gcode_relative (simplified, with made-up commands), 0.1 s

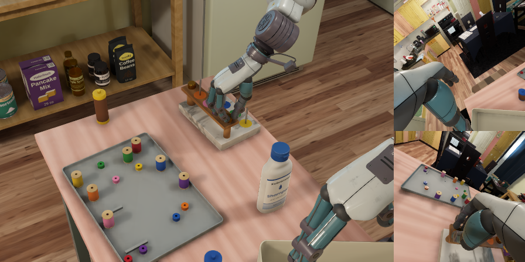R 478 -451 995, 1 1 -100, 98 -22 1, 6, tips 27 45 152, 34 70 153, 8 73 154. L 686 158 1330, 0 0 -100, -100 0 0, 119, tips 22 14 152, 30 -130 154, 6 -130 154. Base. Camera 1052 411 1886, -35 -64 -68, -88 47 2

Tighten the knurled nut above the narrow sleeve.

T1 G91 G1 X0.1 Y0.6 Z2.4 A0.0 B0.0 C0.0 S0.0
